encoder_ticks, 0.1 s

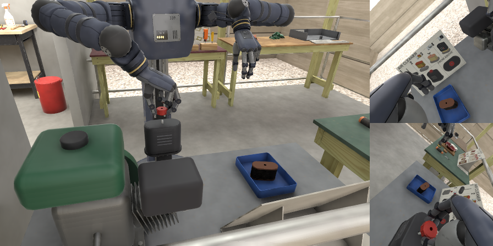R joints 97 41 -103 76 129 -61 -59, 596 -166 332, 0 1 -100, 13 99 1, 23, tips 14 27 124, 24 65 126, 6 65 125, -10 43 56, -22 41 51. L joints 93 51 -83 125 62 -82 68, 496 152 389, 0 1 -100, -99 12 0, 72, tips 16 -3 125, 24 -90 126, 7 -90 125, -10 -40 66, -21 -39 59. Torso joints 755. Base. Camera 1202 -332 633, -82 32 -48, 36 93 2
3150,2514,874,2909,3516,1359,1375,23,14,27,124,24,65,126,6,65,125,-10,43,56,-22,41,51,3102,2629,1102,3472,2754,1111,2819,72,16,-3,125,24,-90,126,7,-90,125,-10,-40,66,-21,-39,59,755,0,0,2048

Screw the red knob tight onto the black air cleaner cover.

3132,2516,876,2913,3508,1372,1369,9,17,49,117,22,51,121,6,56,122,-11,43,56,-22,41,51,3102,2630,1102,3472,2754,1111,2819,72,16,-3,125,24,-90,126,7,-90,125,-10,-40,65,-22,-39,59,755,0,0,2048
